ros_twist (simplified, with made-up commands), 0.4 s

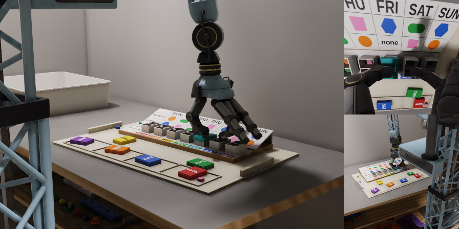R 590 -71 848, 0 -8 -100, -8 -99 8, 37, tips 0 -29 152, 30 124 157, 0 30 160, -30 125 157. Camera -505 -773 1199, 77 60 -22, 61 -79 0

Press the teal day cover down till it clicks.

twist: {linear: {x: 0.000, y: 0.000, z: 0.018}, angular: {x: 0.00, y: 0.01, z: 0.01}}
gripper: {position: 0.049}
thumb: {thumb_x: 0.000, thumb_y: -0.008, thumb_z: 0.008}
index: {index_x: 0.000, index_y: 0.000, index_z: 0.000}
middle: {middle_x: 0.000, middle_y: 0.000, middle_z: 0.000}
ring: {ring_x: 0.000, ring_y: 0.000, ring_z: 0.000}
